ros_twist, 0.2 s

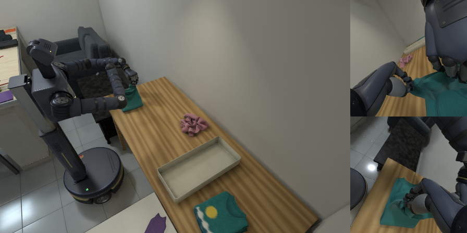R 426 131 970, 3 -32 -95, 18 93 -31, 0, tips 14 41 124, 22 51 126, 2 50 125, -13 47 122, -28 49 109. L 572 142 969, 3 -40 -92, -33 86 -38, 0, tips 15 -38 125, 21 -51 126, 9 -51 126, -13 -47 121, -28 -49 109. Base. Camera 265 -1228 1896, 33 64 -69, 89 -46 0

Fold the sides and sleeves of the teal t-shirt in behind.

right_twist: {linear: {x: -0.005, y: 0.078, z: -0.067}, angular: {x: -0.11, y: 0.02, z: 0.00}}
right_gripper: {position: 0.000}
right_thumb: {thumb_x: 0.000, thumb_y: 0.000, thumb_z: 0.000}
right_index: {index_x: 0.000, index_y: 0.000, index_z: 0.000}
right_middle: {middle_x: 0.000, middle_y: 0.000, middle_z: 0.000}
right_ring: {ring_x: 0.000, ring_y: 0.000, ring_z: 0.000}
right_little: {little_x: 0.000, little_y: 0.000, little_z: 0.000}
left_twist: {linear: {x: -0.009, y: 0.082, z: -0.071}, angular: {x: -0.11, y: -0.04, z: 0.00}}
left_gripper: {position: 0.000}
left_thumb: {thumb_x: 0.000, thumb_y: 0.000, thumb_z: 0.000}
left_index: {index_x: 0.000, index_y: 0.000, index_z: 0.000}
left_middle: {middle_x: 0.000, middle_y: 0.000, middle_z: 0.000}
left_ring: {ring_x: 0.000, ring_y: 0.000, ring_z: 0.000}
left_little: {little_x: 0.000, little_y: 0.000, little_z: 0.000}
cmd_vel: {linear: {x: 0.000, y: 0.000}, angular: {z: 0.00}}
